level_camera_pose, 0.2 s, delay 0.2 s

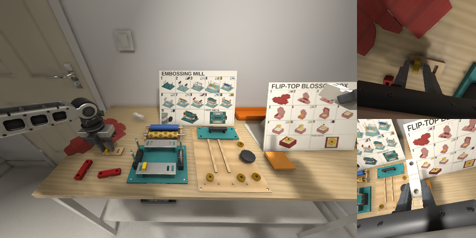R 394 125 242, 0 78 63, 100 0 0, 20. L -312 420 337, 0 100 0, 100 0 0, 30. Base. Head 0 37. Camera 441, 0 61 80, 100 0 0
R598531310500578563600500500020 L422605334500600500600500500030 B500500500 E500500

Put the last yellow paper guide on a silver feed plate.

R598531310500578563600500500000 L422605334500600500600500500000 E499500
